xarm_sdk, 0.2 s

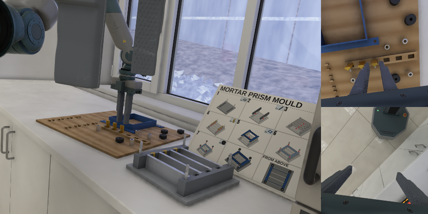R 496 -164 347, 0 0 -100, 0 100 0, 128. L 221 687 73, 0 0 -100, 90 -43 0, 28. Base. Camera 575 -384 361, -19 96 -19, 97 21 13
right.set_servo_cartesian([495.5, -163.8, 347.1, -179.9, -0.1, 180.0])
right.set_gripper_position(850)
left.set_servo_cartesian([220.6, 687.2, 72.5, 179.9, 0.0, 64.5])
left.set_gripper_position(186)
base.move(0.0, 0.0, 0.0)

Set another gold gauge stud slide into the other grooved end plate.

right.set_servo_cartesian([495.7, -163.5, 347.1, -180.0, -0.1, 180.0])
left.set_servo_cartesian([220.8, 687.5, 55.2, 180.1, -0.6, 64.5])
